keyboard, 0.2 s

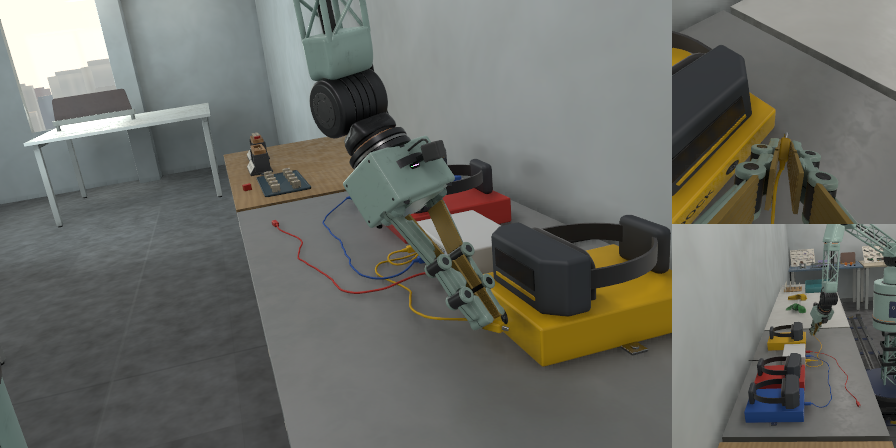R 142 356 679, 40 80 -45, -74 0 -67, 11. Camera 430, -4 30 95, 99 14 0

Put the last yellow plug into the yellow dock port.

> a5 r3 w4 k2 q8 x11
